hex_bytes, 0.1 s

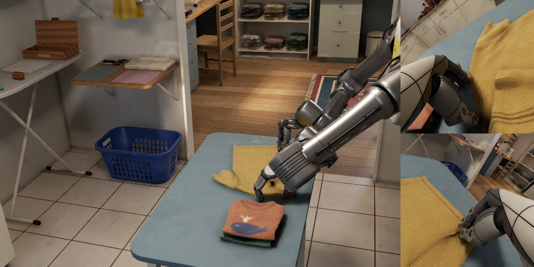R 287 874 1713, -17 98 5, -28 -10 96, 0, tips 17 40 135, 26 54 136, 7 55 136, -11 51 132. L 203 886 1371, -2 100 0, 100 2 4, 64, tips 12 -10 134, 24 -91 135, 7 -91 135, -11 -92 131. Base. Camera 1703, -2 42 91, 100 5 0

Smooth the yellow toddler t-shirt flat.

7FD8018178237D1800FFF8008008008008008008008008008008008008008008008008008005E2800800800800800800800800800800800800800800800
